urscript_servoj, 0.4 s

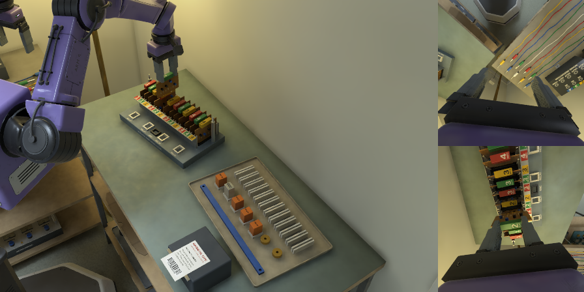R joints 138 -8 -6 80 30 -69 -54, 584 -232 192, 0 0 -100, -93 37 0, 43. L joints 138 53 56 114 85 103 -161, 443 217 266, 0 0 -100, 0 100 0, 94. Torso joints 740. Base. Camera -435 -858 1018, 66 29 -69, 40 -91 0
servoj([2.4112, -0.1326, -0.1005, 1.4001, 0.5259, -1.2069, -0.9449]) # right
rq_move(139) # right
servoj([2.4006, 0.9203, 0.9779, 1.9837, 1.4796, 1.8010, -2.8056]) # left
rq_move(0) # left
set_torso([0.740])
set_base([0.000, 0.000, 0.0000])

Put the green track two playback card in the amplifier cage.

servoj([2.3579, -0.1310, -0.1011, 1.4088, 0.5069, -1.1320, -0.9748]) # right
rq_move(174) # right
servoj([2.3996, 0.9195, 0.9778, 1.9823, 1.4799, 1.8006, -2.8062]) # left
set_base([0.000, 0.000, -0.0002])
